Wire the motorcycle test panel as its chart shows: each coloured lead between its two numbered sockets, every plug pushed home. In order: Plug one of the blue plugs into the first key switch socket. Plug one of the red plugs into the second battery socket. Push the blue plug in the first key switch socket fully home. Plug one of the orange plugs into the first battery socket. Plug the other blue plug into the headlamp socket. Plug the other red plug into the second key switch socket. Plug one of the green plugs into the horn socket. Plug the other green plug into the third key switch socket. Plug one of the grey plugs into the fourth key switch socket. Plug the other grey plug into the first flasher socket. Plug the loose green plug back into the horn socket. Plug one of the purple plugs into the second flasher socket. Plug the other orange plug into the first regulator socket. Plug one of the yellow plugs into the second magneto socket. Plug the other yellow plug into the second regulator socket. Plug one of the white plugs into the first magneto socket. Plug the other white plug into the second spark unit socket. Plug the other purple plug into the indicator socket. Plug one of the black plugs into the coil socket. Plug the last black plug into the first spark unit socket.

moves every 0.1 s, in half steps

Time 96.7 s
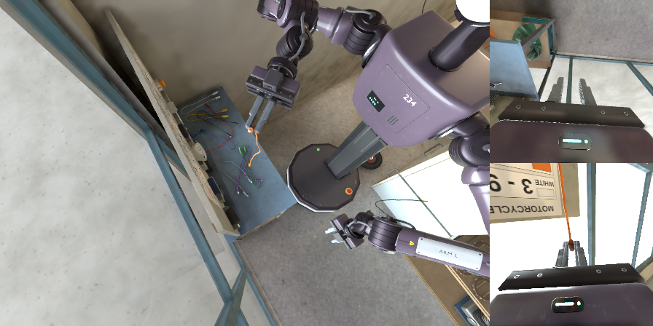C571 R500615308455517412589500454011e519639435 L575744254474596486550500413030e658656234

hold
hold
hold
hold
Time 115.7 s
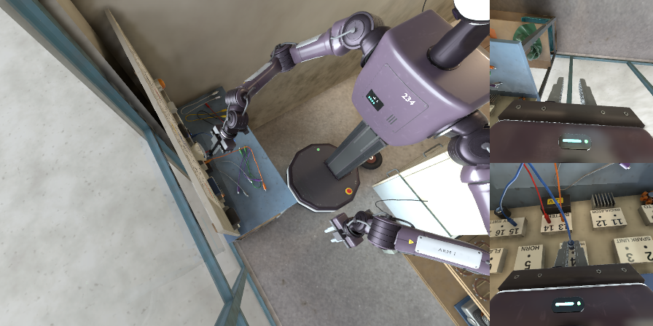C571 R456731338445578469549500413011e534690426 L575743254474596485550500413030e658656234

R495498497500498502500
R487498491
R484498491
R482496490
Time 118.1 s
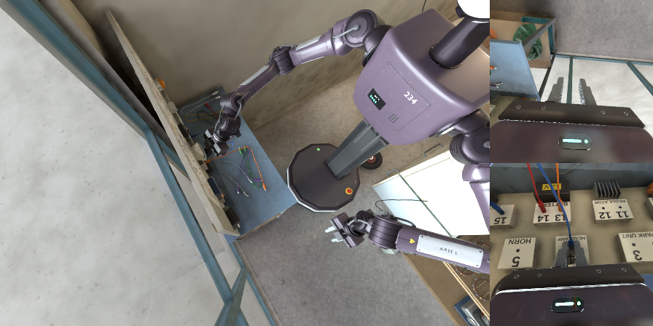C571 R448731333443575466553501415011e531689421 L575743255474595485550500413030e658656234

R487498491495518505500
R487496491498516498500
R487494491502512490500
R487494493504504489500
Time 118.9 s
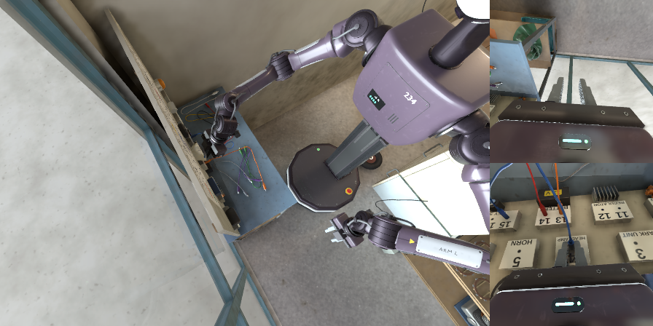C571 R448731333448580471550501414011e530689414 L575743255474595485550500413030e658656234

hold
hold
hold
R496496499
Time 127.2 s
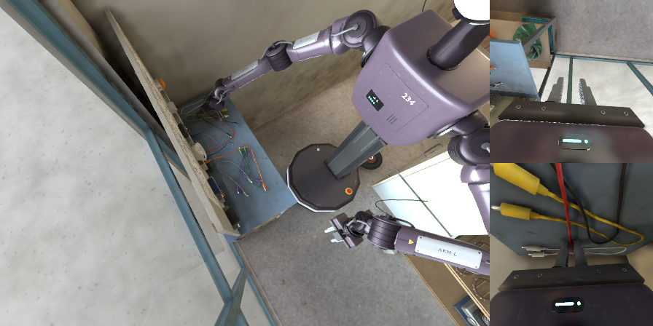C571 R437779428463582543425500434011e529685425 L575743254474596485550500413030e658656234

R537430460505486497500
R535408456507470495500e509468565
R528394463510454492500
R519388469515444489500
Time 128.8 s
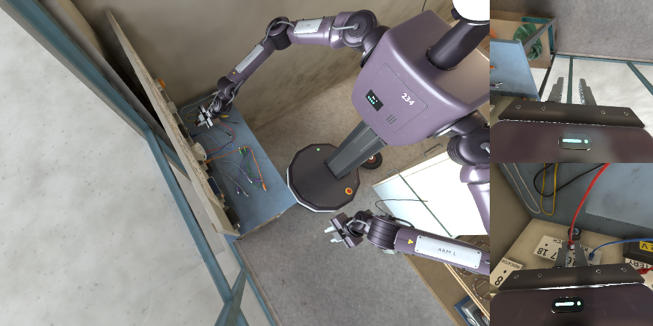C571 R431755386435576500546539420011e529674439 L575743255474596485550500413030e658656234

R487510491
hold
R502498500
hold
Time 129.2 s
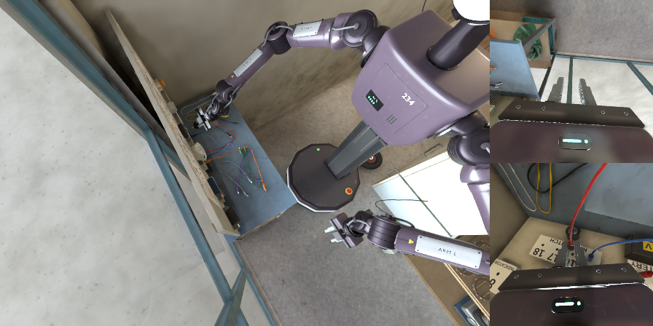C571 R429757385435576499546539420011e528676436 L575743255474596485550500413030e658656234

hold
hold
hold
R500498500
hold
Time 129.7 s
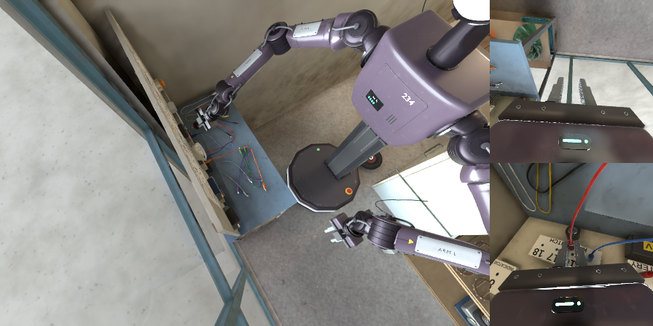C571 R429757385435576499546539420011e528676436 L575743255474596485550500413030e658656234

hold
hold
R495496497
R487494493502498500500
R482494488
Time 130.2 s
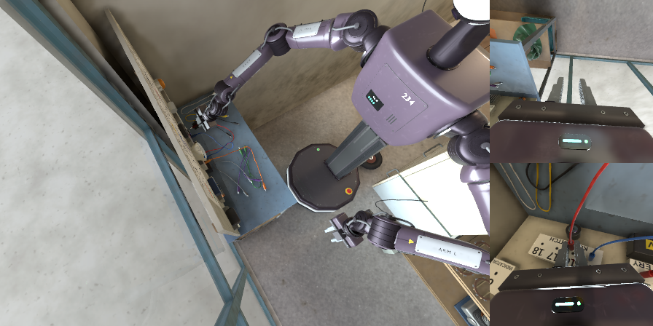C571 R428757385435576499546539420011e527676434 L575743255474596485550500413030e658656234

R482498488
R484498489
R487496493
R491496494
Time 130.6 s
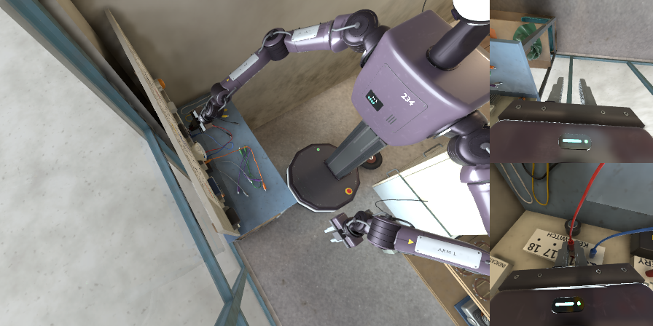C571 R423757382435576500546539421011e525677429 L575743255474596485550500413030e658656234

R491496494
R487496493
R486496491
R484496491
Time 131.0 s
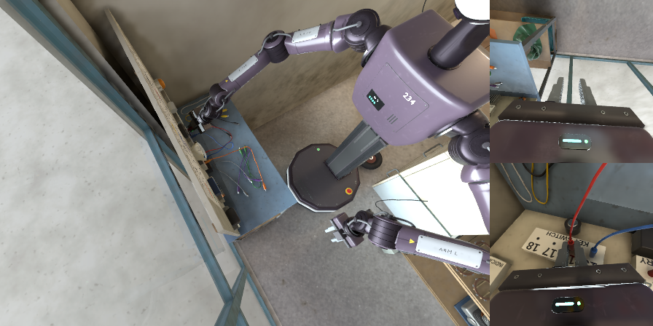C571 R422757381436577500547540421011e524677426 L575743255474595485550500413030e658656234

R482496490
hold
hold
hold
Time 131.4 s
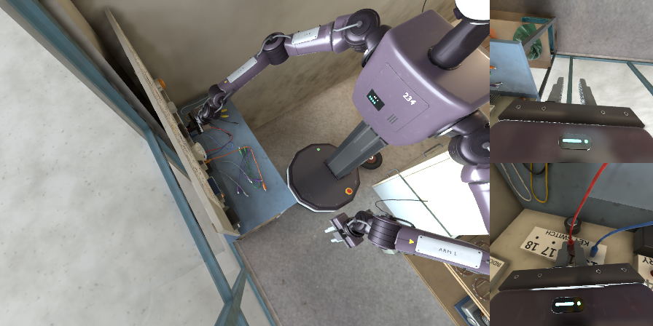C571 R421757381436577501547540421011e524677424 L575743255474596485550500413030e658656234

R489494494500500498500
R487494493504498493500
R487494493500492498500
R487494493496486507500
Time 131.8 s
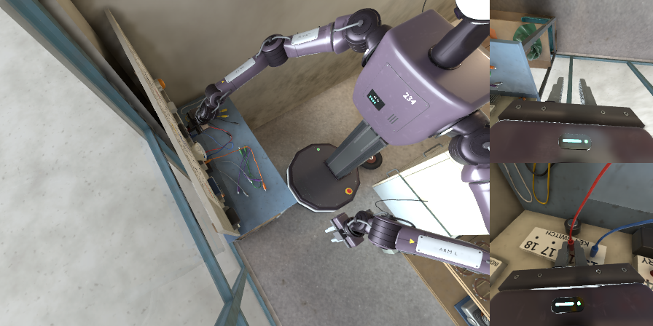C571 R421757381440580502550539423011e523676422 L575743254474595485550500413030e658656234

R487496493491490514500
R487498493488496518500
R489498492488506518500
R489498492491512513500
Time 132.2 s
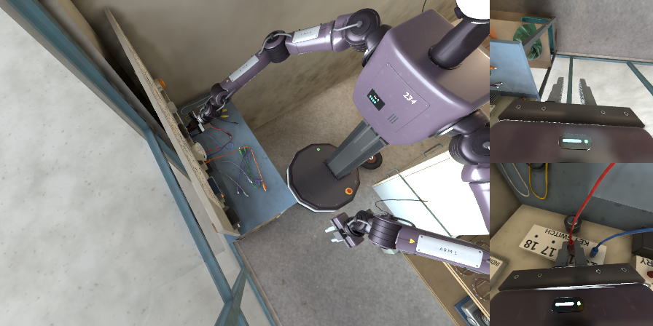C571 R421757381433574496549540423011e525678427 L575743255474595485550500413030e658656234

R490496490495516503500
R490496490498516498500
R489494492504508493500
R489494492504500489500
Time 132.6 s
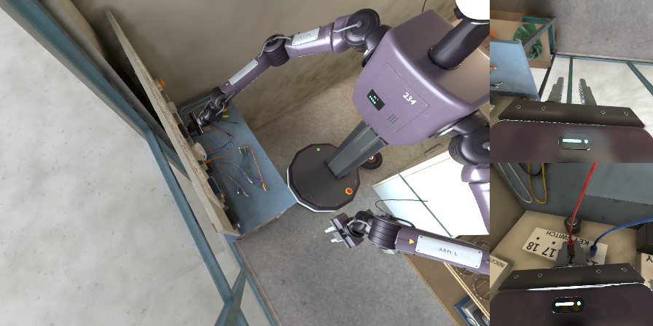C571 R421757380434575504540540418011e524679423 L575743255474596485550500413030e658656234

R489492494504494491500
R489492494501488496500
R489494494495490505500
R491496494491496514500
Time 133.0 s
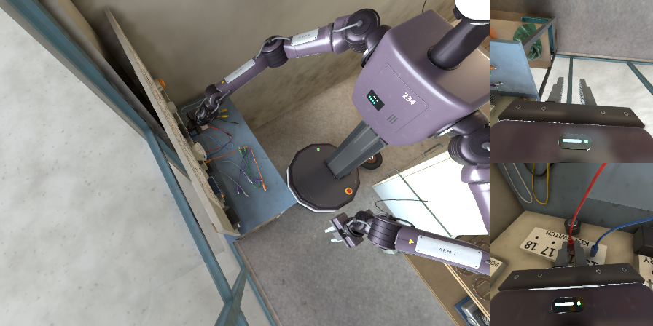C571 R421757381439579503548539421011e523677422 L575743255474596485550500413030e658656234

R491496494493498513500
hold
hold
R498496498
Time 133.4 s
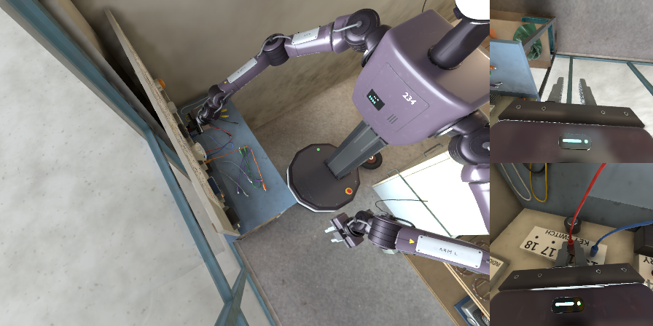C571 R421757380436577501546540421011e524678424 L575743255474595485550500413030e658656234

R506496501e503494513
R507496504497500504500e502494511
hold
hold
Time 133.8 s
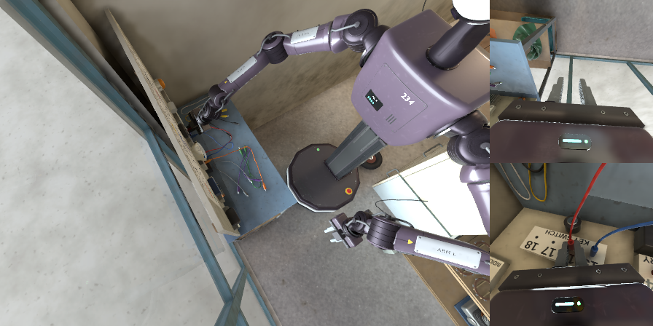C571 R421757380434576500546539420011e524677426 L574743254475596485550500413030e658656234

hold
R506496501500500500513
hold
hold
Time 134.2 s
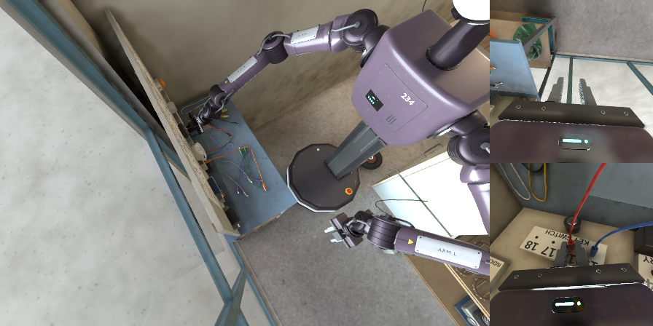C571 R421757380434575500546539420014e524677426 L575743255474596485550500413030e658656234

hold
R507494504
R522482504
R544468507500502500494
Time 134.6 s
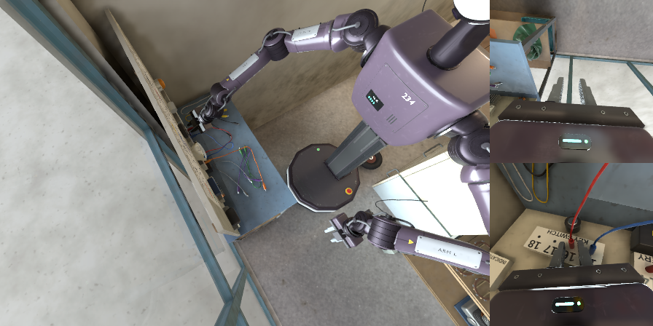C571 R424754381434576500546539420024e525677429 L575743254474596485550500413030e658656234

R573460503496516499500
R598458497492532498500
R611468488488546498500
R614478480486556499500
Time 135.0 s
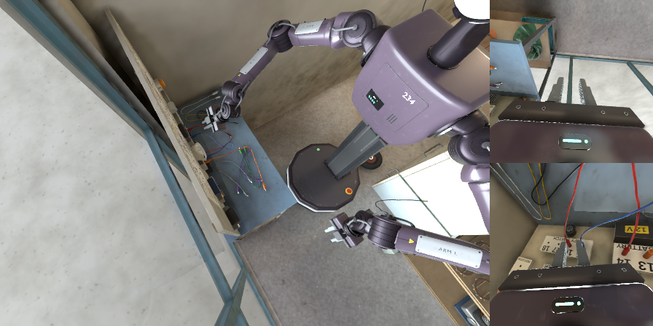C571 R446747380437577512523533408018e531677439 L575743255474596485550500413030e658656234

R611484474485560501500e524564464
R608488473485562503500
R598500469487562505500
R590514467487562505500
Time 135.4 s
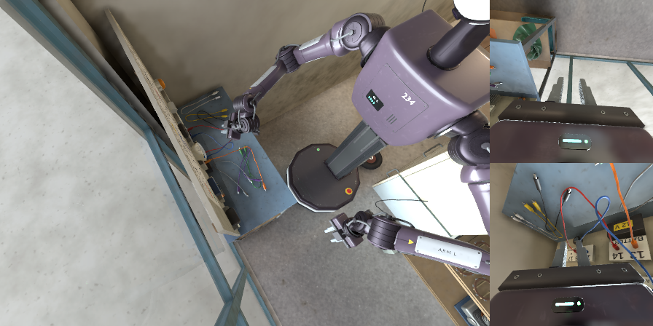C571 R467745373444577530479522405018e540695429 L575743254474596485550500413030e658656234

R579528461488564508500
R571540453490564510500
R558552444490562510500
R547562438489562512500
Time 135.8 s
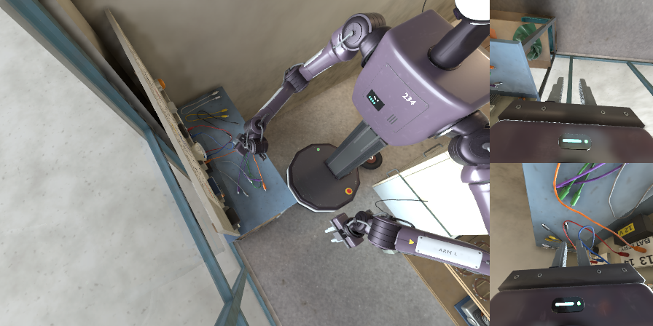C571 R480753364455577546440512421018e548706412 L575743254474596485550500413030e658656234

R542566435493560513500
R537566440493558513500
R522560472495546513500
R505550507496532509500
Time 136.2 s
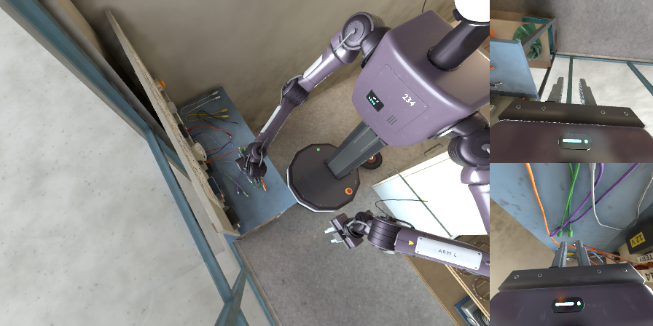C571 R487768352470575559412502453018e545704394 L575743254474596485550500413030e658656234

R492532527497516504500
R489516533
R494506521498500500500
hold
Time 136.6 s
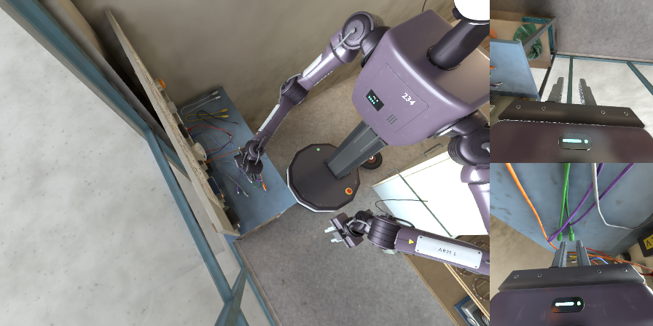C571 R485773357474575561408500460018e544703395 L575743255474596485550500413030e658656234

R500498500
hold
R502498502
hold
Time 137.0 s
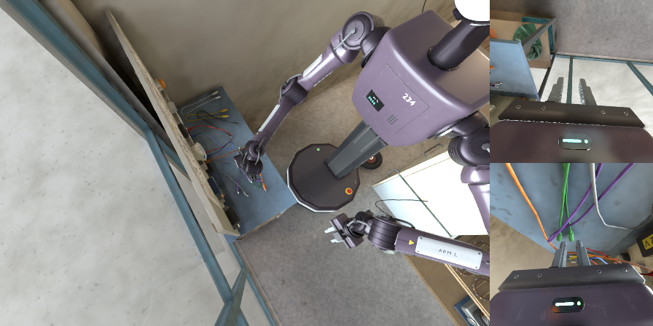C571 R485773356474575560408500460018e544703395 L575743254474596485550500413030e658656234

R498506512
R491518523500502500500
R489526524500504500500
R493528515
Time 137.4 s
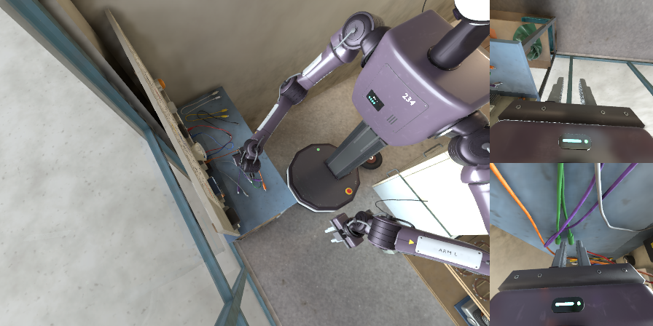C571 R484776360475575561408500461018e543703396 L575743254474596485550500413030e658656234

R499520506
R502508502
hold
hold
R502498502498500500482
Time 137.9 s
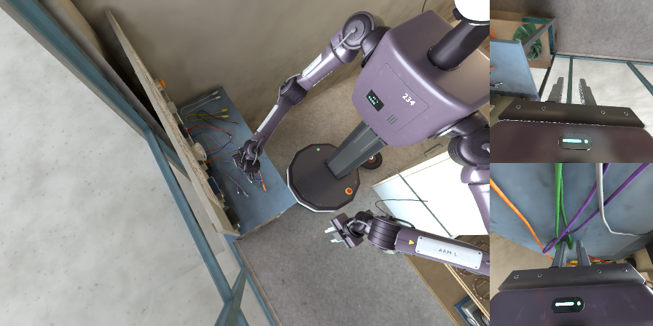C571 R483779360475575561408500461018e543702395 L575743254474596485550500413030e658656234

hold
hold
hold
hold
